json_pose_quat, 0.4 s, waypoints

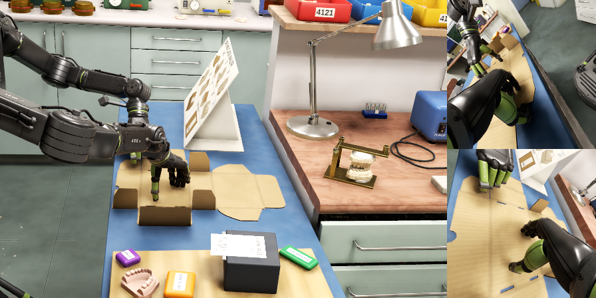R 523 -32 17, 0 0 -100, 56 83 0, 78, tips 14 3 125, 21 97 125, 4 95 124, -13 98 122, -28 98 105. L 438 146 1, 1 -11 -99, -5 99 -11, 19, tips 16 -22 107, 17 -70 108, 6 -43 74, -10 -40 66, -22 -39 60. Base. Camera 456 -1359 778, 15 89 -43, 99 -13 8
{"right": {"position": [0.523, -0.032, 0.017], "rotation": [0.002, 0.290, 0.957, -0.002], "gripper": 0.078, "thumb": [0.014, 0.003, 0.125], "index": [0.021, 0.097, 0.125], "middle": [0.004, 0.095, 0.124], "ring": [-0.013, 0.098, 0.122], "little": [-0.028, 0.098, 0.105]}, "left": {"position": [0.438, 0.146, 0.001], "rotation": [0.002, -0.024, 0.998, -0.058], "gripper": 0.019, "thumb": [0.016, -0.022, 0.107], "index": [0.017, -0.070, 0.108], "middle": [0.006, -0.043, 0.074], "ring": [-0.010, -0.040, 0.066], "little": [-0.022, -0.039, 0.060]}, "base": [0.000, 0.000, 0.000]}

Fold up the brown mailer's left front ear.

{"right": {"position": [0.517, -0.038, -0.004], "rotation": [-0.002, 0.289, 0.957, -0.002], "gripper": 0.084, "thumb": [0.015, -0.002, 0.124], "middle": [0.004, 0.097, 0.125], "little": [-0.028, 0.098, 0.106]}, "left": {"position": [0.438, 0.142, 0.009], "rotation": [0.001, -0.024, 0.998, -0.060], "gripper": 0.016, "thumb": [0.017, -0.026, 0.106], "index": [0.016, -0.070, 0.108], "ring": [-0.011, -0.040, 0.066], "little": [-0.021, -0.040, 0.060]}}
